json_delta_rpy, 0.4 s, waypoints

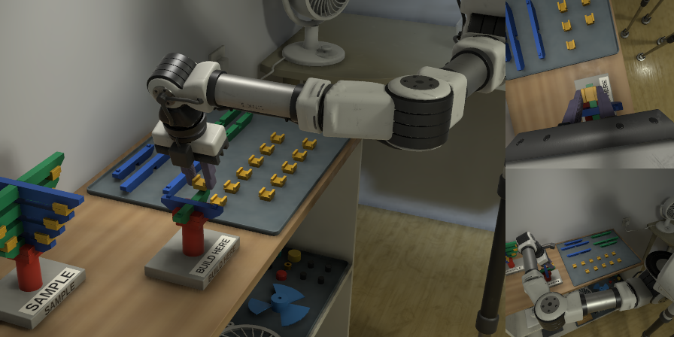R 740 119 144, -14 -34 -93, -92 38 -1, 25. Base. Camera 647 1374 814, 0 -89 -46, -100 -1 1

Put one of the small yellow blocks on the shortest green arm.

{"arm": {"position": {"x": -2.5, "y": -5.3, "z": -4.9}, "rotation": {"roll": -0.1, "pitch": 0.0, "yaw": 0.0}, "grip": 0.00}}
